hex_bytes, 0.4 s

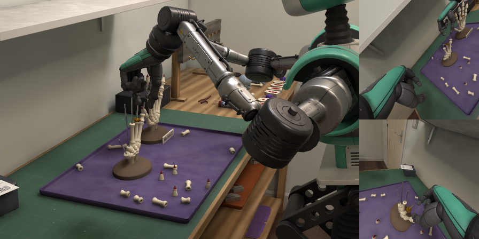R -101 420 1523, 3 95 -32, -95 -8 -31, 14, tips 15 27 125, 15 67 126, 6 44 73, -10 40 66, -22 40 59. L -72 341 1178, 0 100 1, 77 0 -63, 10, tips 15 -29 125, 15 -65 126, 6 -43 74, -10 -41 66, -22 -39 60. Base. Camera 644, 1 31 95, 100 -3 0

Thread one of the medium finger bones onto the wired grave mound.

4A85068887D16E8B3ADC68008008008008008008027FE816800800800800800800800800800800800800E39800800800800800800800800800800800800800800800800800800
